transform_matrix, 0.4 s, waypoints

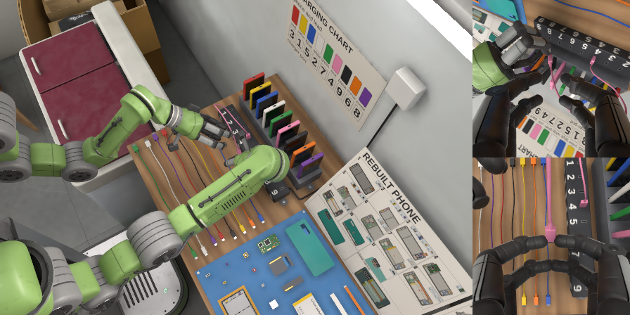R 592 -36 147, 0 49 -87, 100 -1 -1, 7, tips 18 -12 130, 18 12 130, -18 6 129, -18 -6 129. L 562 25 237, 66 -36 -66, -1 87 -49, 24, tips 18 20 147, 18 -20 147, -18 -20 147, -18 20 147. Base. Camera 366 -433 1172, 19 37 -91, 87 -49 -2
right matrix: 0.014 1.000 -0.004 0.592 0.873 -0.010 0.487 -0.036 0.487 -0.011 -0.873 0.147; gripper: 0.007; thumb: 0.018 -0.012 0.130; index: 0.018 0.012 0.130; middle: -0.018 0.006 0.129; ring: -0.018 -0.006 0.129
left matrix: -0.752 -0.010 0.660 0.562 -0.330 0.871 -0.363 0.025 -0.571 -0.491 -0.658 0.237; gripper: 0.024; thumb: 0.018 0.020 0.147; index: 0.018 -0.020 0.147; middle: -0.018 -0.020 0.147; ring: -0.018 0.020 0.147
base: 0.000 0.000 0.000

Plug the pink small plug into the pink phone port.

right matrix: -0.005 1.000 0.000 0.593 0.827 0.005 0.562 -0.020 0.562 0.003 -0.827 0.156; gripper: 0.000; thumb: 0.018 -0.006 0.127; index: 0.018 0.003 0.125; middle: -0.018 -0.002 0.125; ring: -0.018 0.002 0.125
left matrix: -0.741 -0.003 0.671 0.565 -0.324 0.877 -0.354 0.026 -0.588 -0.480 -0.652 0.232
